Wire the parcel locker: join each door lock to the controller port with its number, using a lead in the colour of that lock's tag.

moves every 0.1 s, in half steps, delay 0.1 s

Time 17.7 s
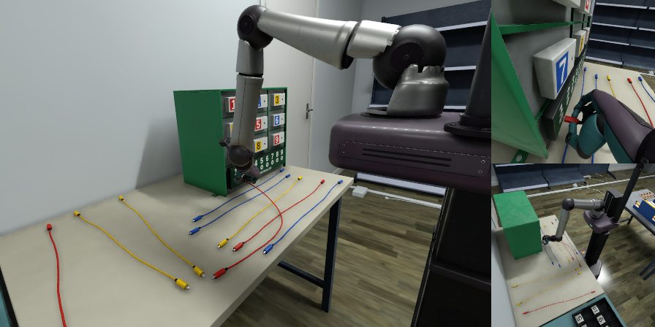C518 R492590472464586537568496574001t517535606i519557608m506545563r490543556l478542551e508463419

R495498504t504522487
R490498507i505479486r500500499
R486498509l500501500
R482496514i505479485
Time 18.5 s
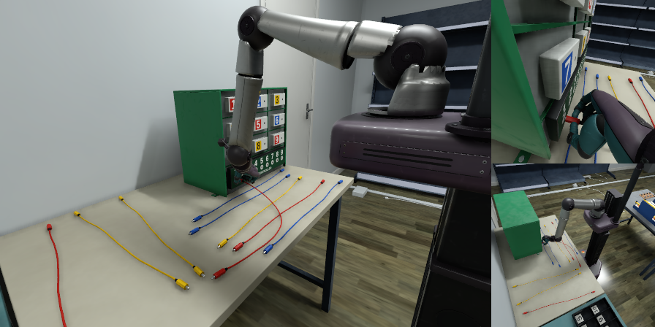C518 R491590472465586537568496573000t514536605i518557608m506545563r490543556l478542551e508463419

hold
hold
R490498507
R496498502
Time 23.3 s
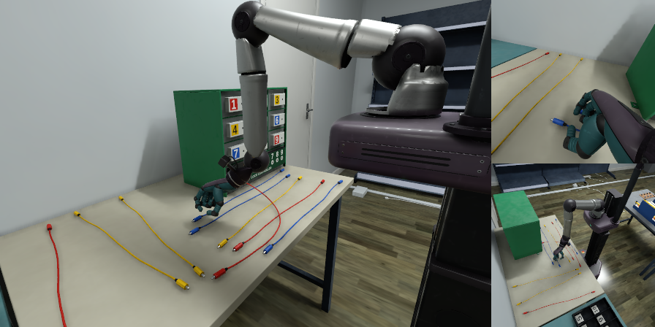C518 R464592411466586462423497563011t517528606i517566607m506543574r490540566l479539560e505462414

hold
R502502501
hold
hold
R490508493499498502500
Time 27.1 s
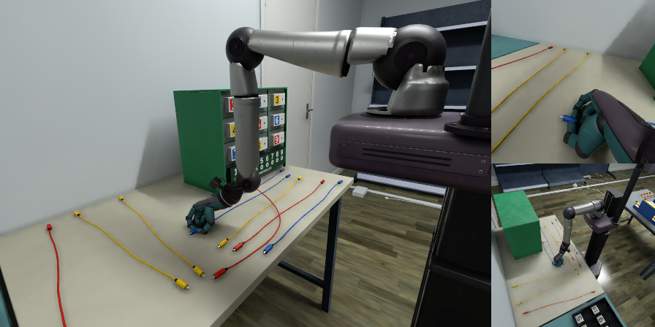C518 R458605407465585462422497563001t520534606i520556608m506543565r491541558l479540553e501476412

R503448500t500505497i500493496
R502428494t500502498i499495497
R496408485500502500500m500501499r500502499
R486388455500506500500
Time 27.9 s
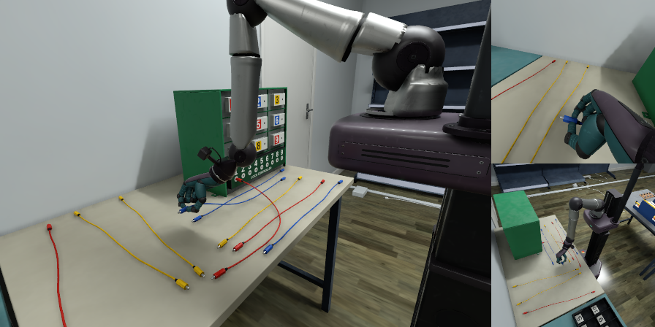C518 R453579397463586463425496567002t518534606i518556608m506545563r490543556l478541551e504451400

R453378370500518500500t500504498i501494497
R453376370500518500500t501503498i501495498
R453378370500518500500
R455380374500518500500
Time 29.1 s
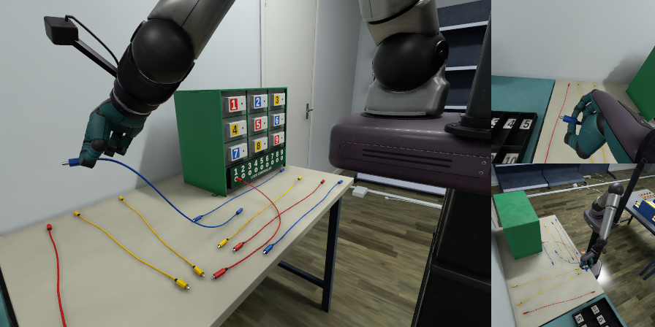C518 R430526341454585474446496584002t519534606i519556608m506545563r490543556l478541551e530420346

R477368436500540497500t500504498
R498374506498554499500t500505497i501494497m500500499
R520398581498564499500t500506497i501493497
R537424633500564500500t500507496i501492496e525476523
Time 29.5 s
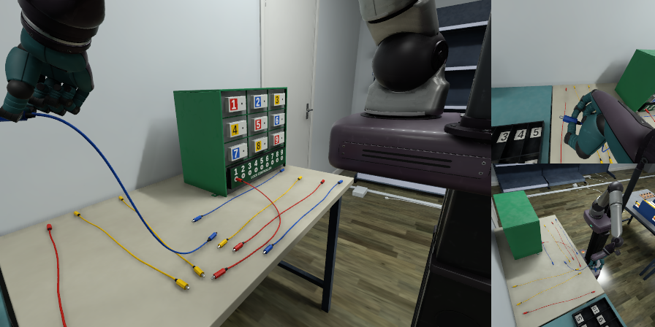C518 R425505329451586484463496593002t518534606i519556608m506545563r490543556l478541551e531419348

R553452659500562500500i502491495e529474528
R568470665500558500500t501508496e534472532
R587484659500556500500e540470534
R607496649500554500500
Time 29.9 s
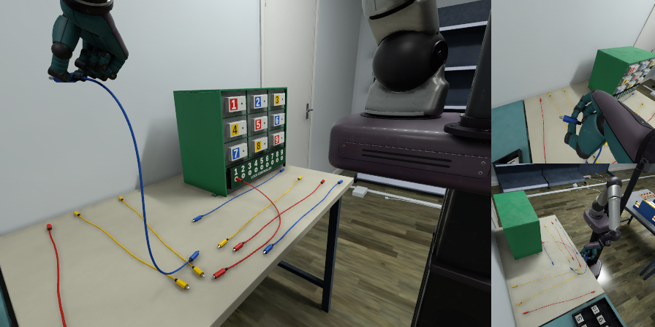C518 R432495352448585501497497600002t518534606i519556608m506545563r490543556l478541551e536414353

R627510631501548498500
R641520616503544500500
R654530601501540498500
R659534590500536500500
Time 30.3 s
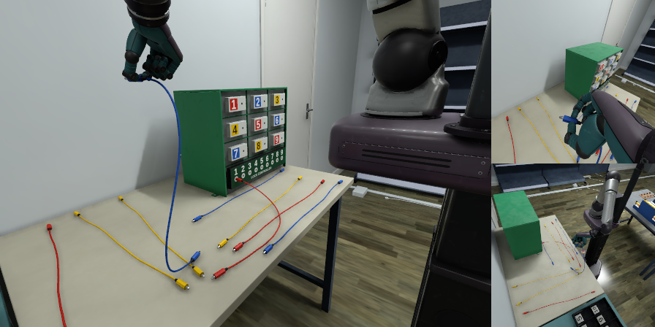C518 R450496375450585516525497597002t519534606i520556608m506545563r490543556l478541551e545409358

R662540587500534500500
R659544587500532500500
R651554594501530498500
R641566599501528498500e532490513
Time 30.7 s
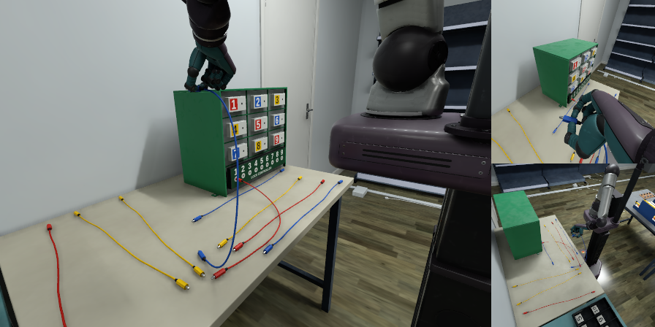C518 R476502390454585525543497590002t519534606i520556608m506545563r490543556l478541551e556404364

R625580607501526498500
R610592614500522500500
R593602621500518500500
R579610626498514499500
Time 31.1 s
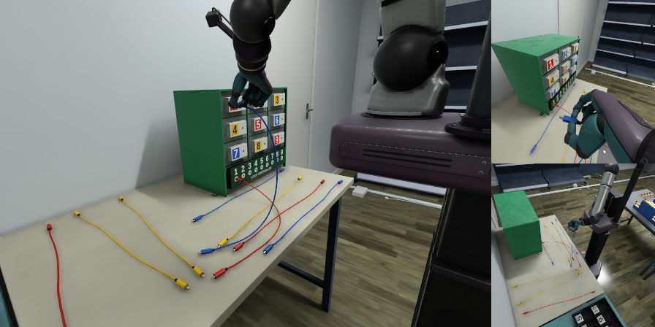C518 R497514407458585532556496583002t519534606i520556608m506545563r490543556l478541551e559403366

R568616628498512499500
R562618626498510499500e342570500
R559622627500510500500e327596508
R556624624500510500500e321620529
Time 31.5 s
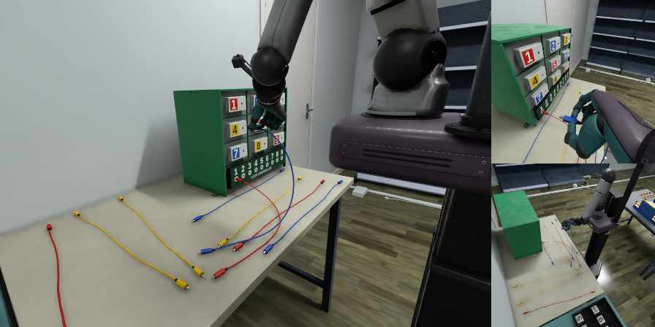C518 R508532427461585535562497579002t519534606i520556608m506545563r490543556l478541551e540410366

R551630621501508498500e333638564
R545638616498508499500
R532648607498506499500
R517654596
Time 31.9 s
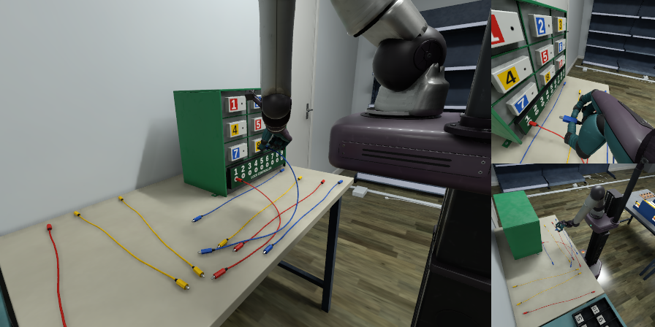C518 R516553447463585537566496575002t519534606i520556608m506545563r490543556l478541551e513430374

R499650583
R485638573
R468612565
R456586562
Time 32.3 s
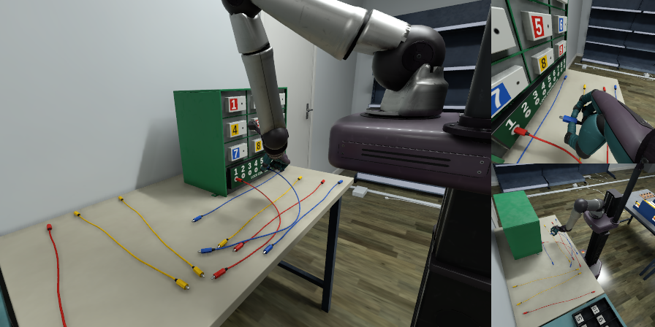C518 R517577462464586537567496574002t519534606i520556608m506545563r490543556l478541551e500454394

R447556560e482568512
R442534557e484552496
R446518547
R456510537t501507496i500493496
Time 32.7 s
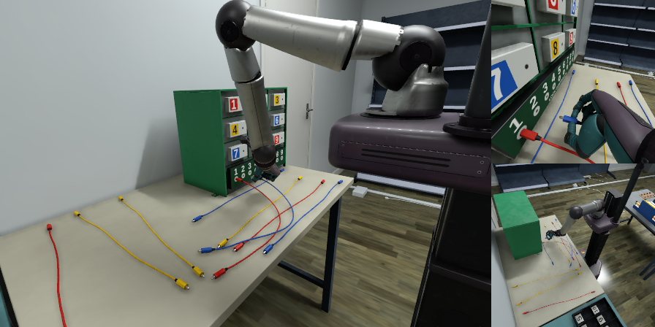C518 R509589472464586537567496574002t519534606i520556608m506545563r490543556l478541551e497467398

R472504525t501504498i499496498r500501499
Rt501503498
Rr499500500
Ri501496498m500500501r500500501
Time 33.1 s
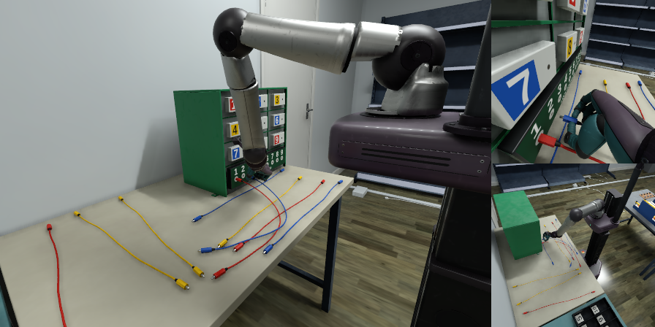C518 R503590477464586537567496574002t519534606i518557608m506545563r490543556l478541551e496470397

hold
hold
R494500505
R486500512
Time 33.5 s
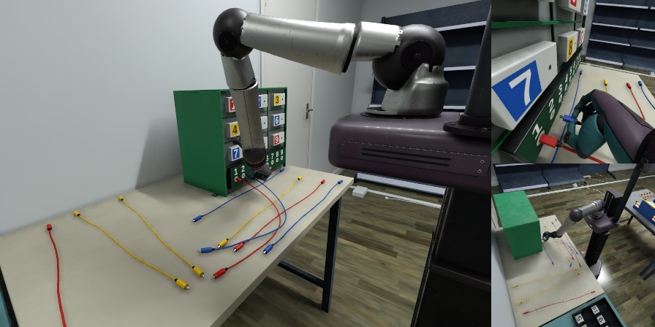C518 R503590477464586537567496574002t519534606i519557608m506545563r490543557l478541551e496470396

R482500514
R486500512
R490498510
R493498510
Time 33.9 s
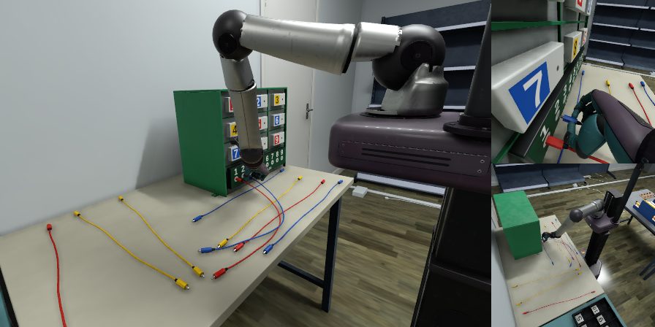C518 R501590479464586537567496574002t519534606i519557608m506545564r490543557l478541551e495471396

R493498510i500495497
R493498510t501504498i501494497
R493498507t501505497i501493496m500500499r500500499
Rt502506497i502492496
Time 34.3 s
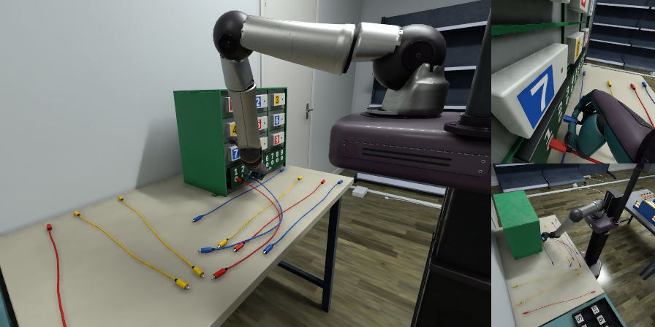C518 R500590480464586537567496574002t518534606i518557608m506545564r490543557l478541551e495471397

Rt502507496i502491495
Ri502490495
hold
hold
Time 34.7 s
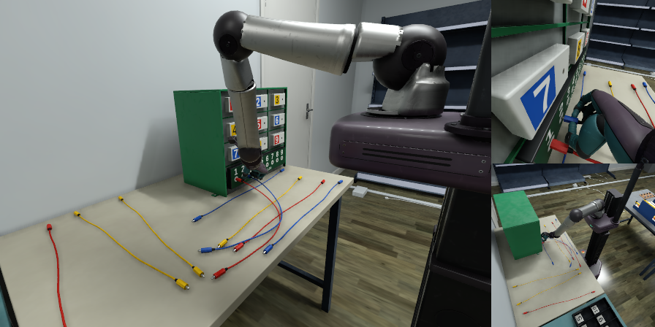C518 R500590480464586537567496574001t518535605i519557608m506545563r490543556l478541551e495472397

Rt503513493i503485492m500500501r500500501
Rt504520488i505480486
R492498504t504520487r499500500
R487498508t504522486i505478485
R482498512m500500499
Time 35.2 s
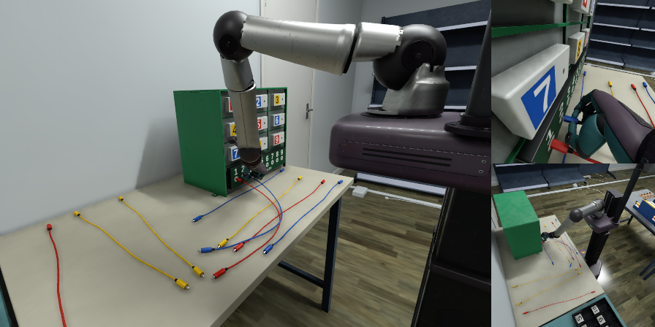C518 R499590480464586537567496574001t518535606i518556608m506545563r490543557l478541551e495472397

R479498512
R477498515
R474496516t504521487i505477484
R477498515
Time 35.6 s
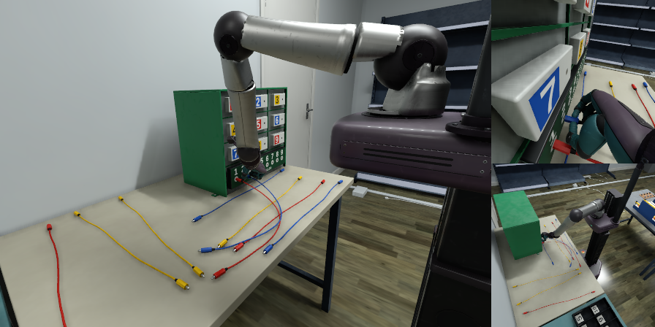C518 R498590481464586537567496574000t517536605i518557608m506545563r489543556l478541551e495472397

hold
hold
R483498510
hold
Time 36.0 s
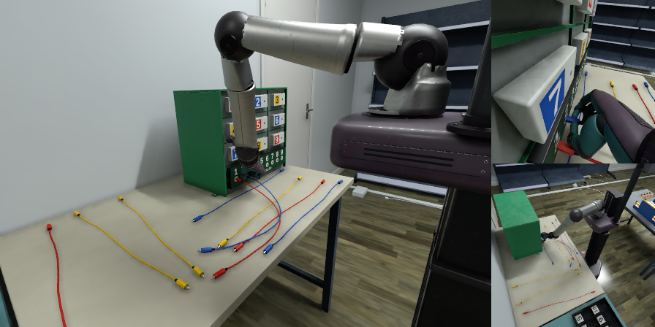C518 R497590482464586537567497574000t514536605i518557609m506545563r489543556l478541551e496472397

hold
R490498507
R495498504e497504493
R500500500e497504490
R504500498e497504490
R504500498
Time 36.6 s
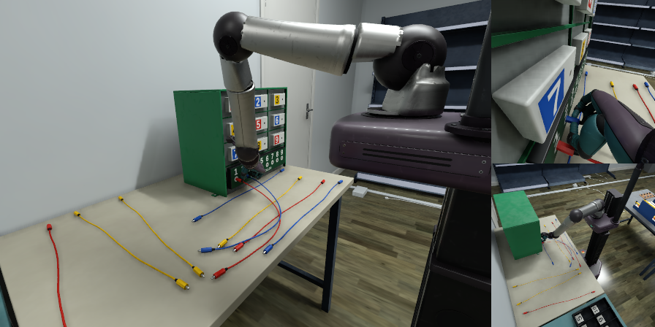C518 R498590481464586537567497574000t515536605i518557609m506545563r489543556l478541551e495472396

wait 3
Rt503516490i504482488
Rt501506497i501493496
Rt500499500i500501500
Rt500497500i500503500
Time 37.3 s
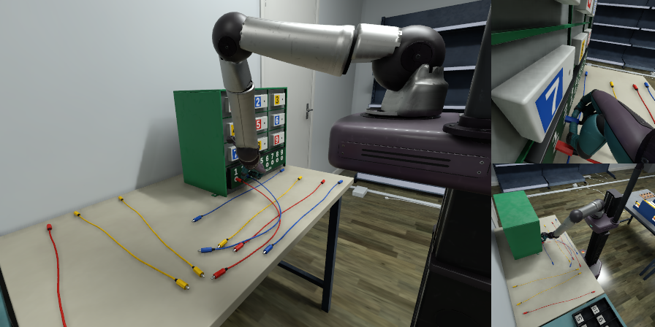C518 R498590481464586537567496574001t516535606i518557609m506545563r489543556l478541551e495472396

Rt500495500i500505500
Rt501490501i499510499m500499505r500498503l500500503
Rt501489501i499508499m500498507r500499503l500499503
Rt502488501i499504499m500499508r500498507l501498506
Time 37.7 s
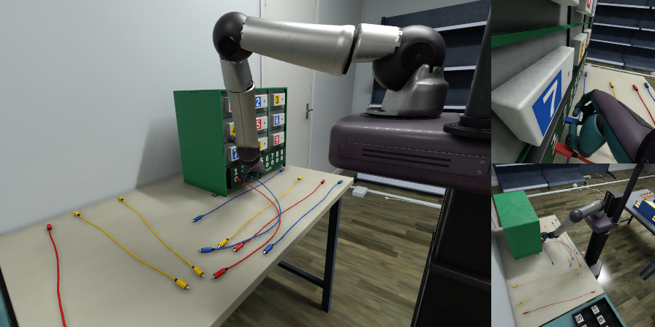C518 R498589482464586537567496574007t516532606i518564608m506544565r490542558l478541552e495472396

R497498493t502489501m500500506r500500504l500499504
R502486487t502489501i500499500m500500505r500500504l500500503
R510472480i500499500r500500502l500500502
R522462469t502490500r500500502
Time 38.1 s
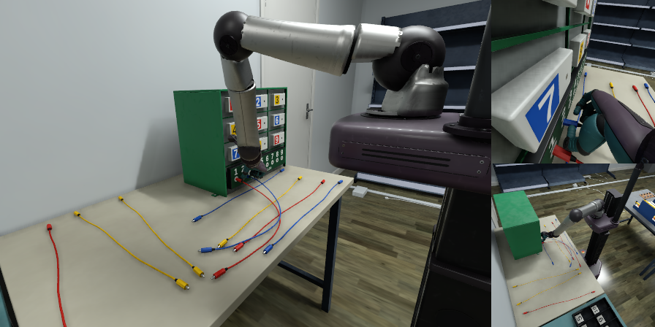C518 R499588482463586537567497574012t518528606i517566608m506543573r490541563l478540557e496472396

R540460462t500493499
R565458451t499505498r500500501l501500501
R581456435t499509499r500499501
R589454411500488500500l501500501
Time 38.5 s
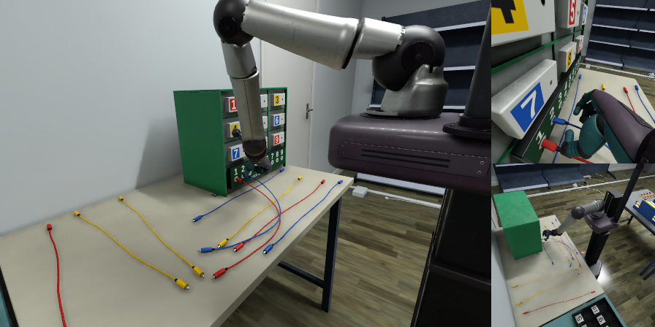C518 R505582475464586537567496574018t518522605i517566608m506543574r490541565l478539559e497464394

R577452393500470500500r500499501
R535464390499450502500
R488478400499434502500t500501501
R452492413499424502500t500500501
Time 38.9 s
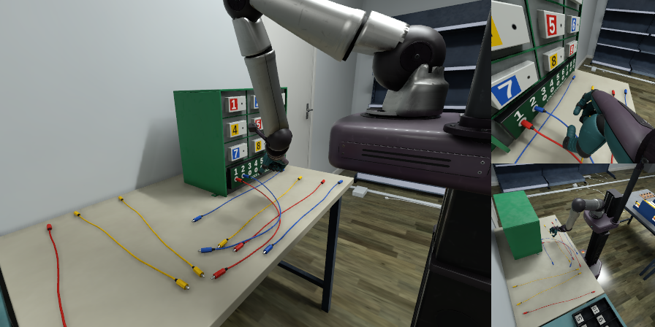C518 R515575459458586531553496585011t518528605i517566608m506543574r490540566l479539559e502452397

R433498422499420502500
R424502431497420500500e500504507
R420506437497420500500e499508509
R414510445499420502500e497512510
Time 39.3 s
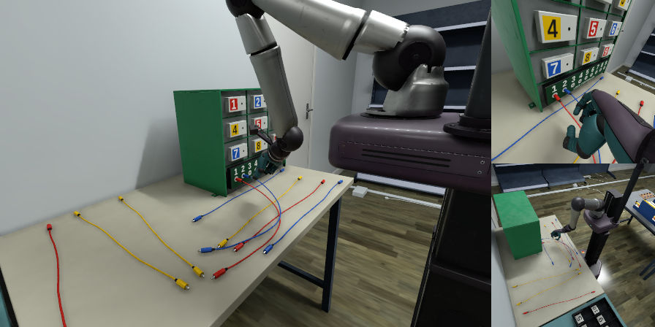C518 R504575445450586510513496599011t518528606i517566608m506543574r490540566l479539559e503451398

R406514452499420502500e499514514
R398518461499420502500e498516516
R391520466500420500500
R389522472500420500500
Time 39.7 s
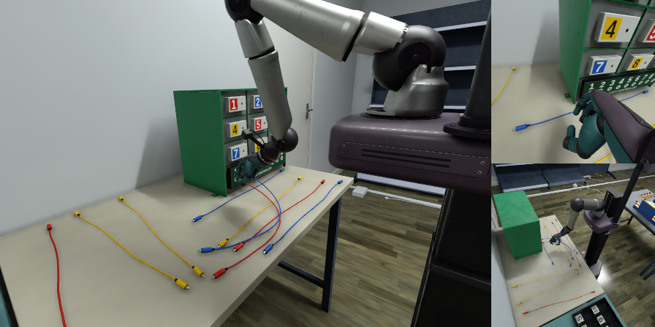C518 R488577437450585486469497595011t518528606i517566608m506543574r490540566l479539559e503453400

R390524478502424501500
R398532481502430501500
R411540483502440501500
R433554484500456500500e484558516
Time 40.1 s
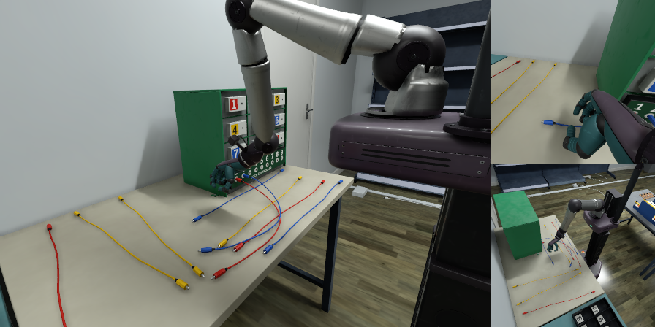C518 R471582432460585467433497574011t518528606i517566608m506543574r490540566l479539559e503456404

R453562486500472500500
R474560488500486500500
R487548491
R496528495
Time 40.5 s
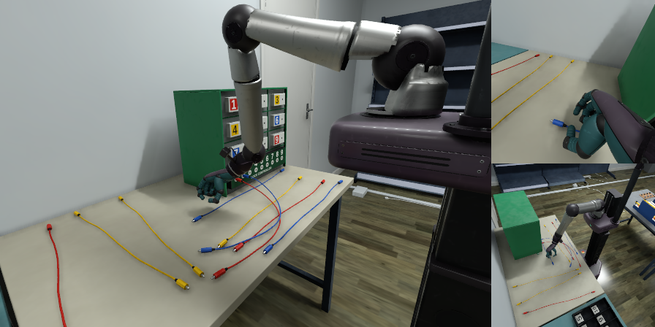C518 R463591429466585461422497562011t518528606i517566608m506543574r490540566l479539559e500466406

hold
hold
R502500501
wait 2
R492508494500498500500
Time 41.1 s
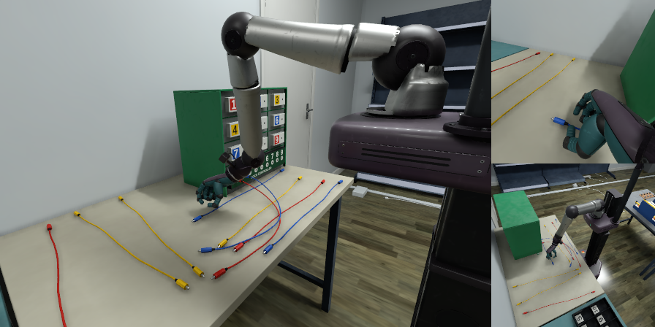C518 R462594429466585461422497562011t518528606i517566608m506543574r490540566l479539559e499469406

R481518486
R471528479502498501500
R470534476502498501500
R477536481
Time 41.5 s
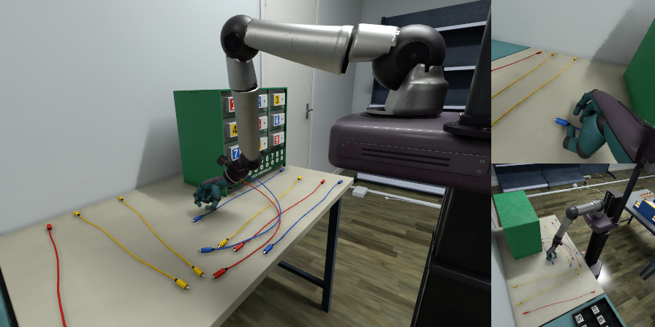C518 R460596427466586461421497561011t518528606i517566608m506543574r490540566l479539559e499472405

R485536487
R494532495
R498526499
R501520498
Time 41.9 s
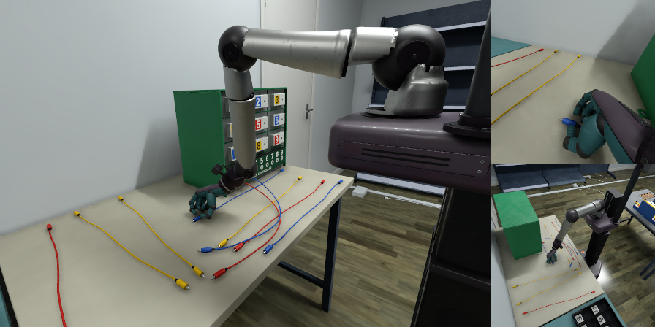C518 R456602425466586461421496561011t518528606i517566608m506543574r490540566l479539559e497477404

R503514500e496518495
R503510500
hold
Rt499504501i501495500
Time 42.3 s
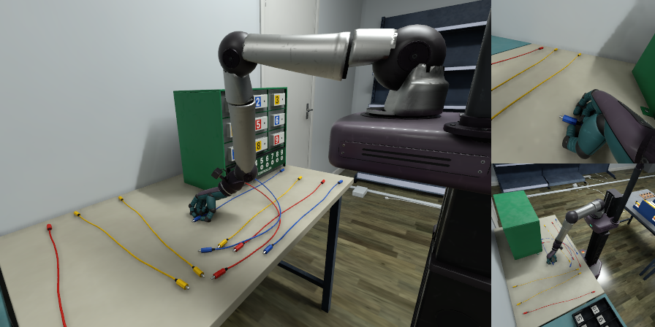C518 R456605425466586461421496561011t519529605i517566608m506543574r490540566l479539559e497480404

hold
hold
Ri500496500
Rt498502501i500496500
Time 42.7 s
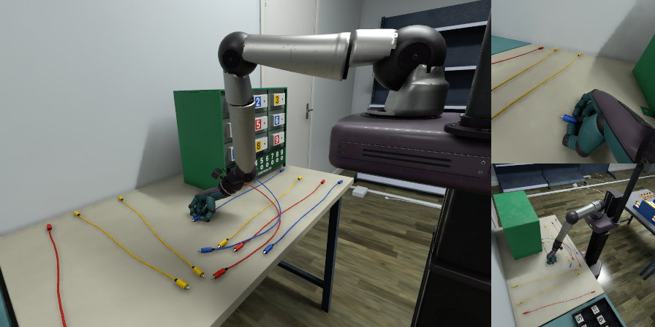C518 R456605425466586461421496561006t519532605i518561607m506543574r490540566l479539559e497480404

Ri500496500
Rt498503501i500496501
Rt498500501i500499500
Rt499504499i501495498m500500498r500500498l500500498
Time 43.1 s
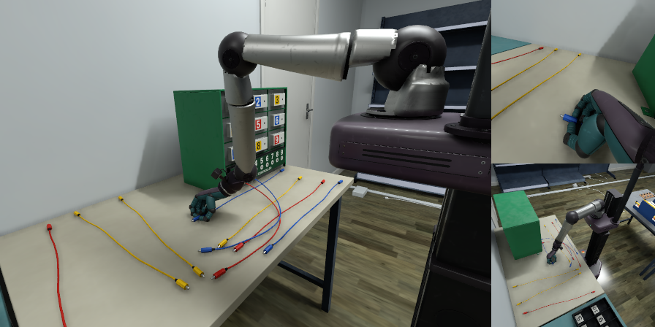C518 R456605425466586461421496561003t519533605i518558607m506543574r490540566l479539559e497480404

Rt499508497i501492496m500500497r500500497
Rt499509497i501491496m500500497l501500497
Rm500500497r500500497
Rm500500497r500500497l501501498
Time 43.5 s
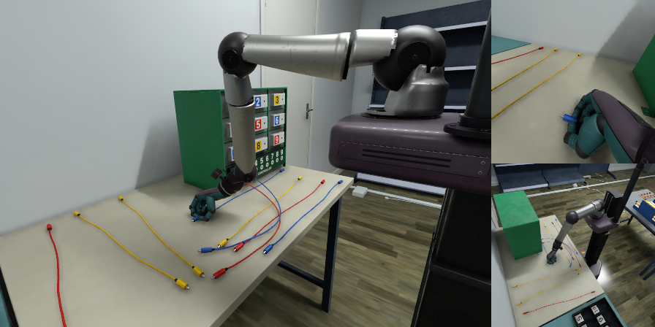C518 R456605425466586461421496561001t519534605i519557607m506543571r490540563l479539557e497480404

Rm500500497l500500498
Rm500500497r500500497l500500498
hold
Rt499508497m500500497r500501497l500501498
R503498500
R503486500
R503472500m500501498r500501498l500501498
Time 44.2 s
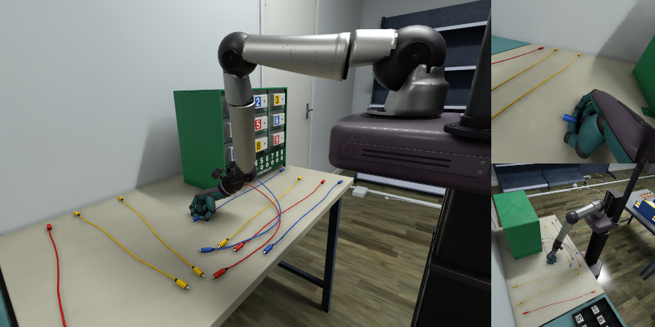C518 R456605425466586461421496561000t519535605i519557607m507543565r490540558l478541553e497480404

R504456501500500500500t500507497i501493496
R504438498t501504498i501496498m500501498
R500418493t501503499m500501499r500502499
R491398471500504500500e511402461
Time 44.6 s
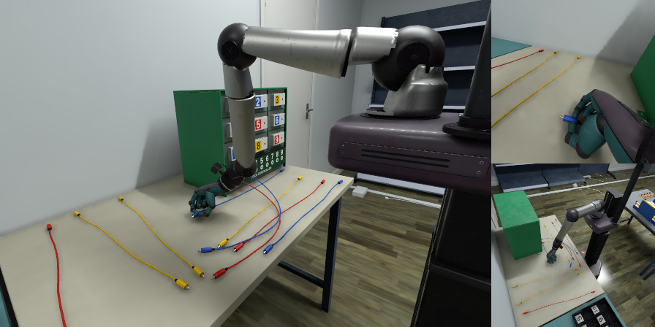C518 R456599424466586461421496561001t518535606i518557607m507544563r490541556l478541551e497474403

R479380443500508500500e513384431
R469372413500514500500i500496498m500500501
R462370391500516500500t500504498
R459372379500518500500t501505498i501495498
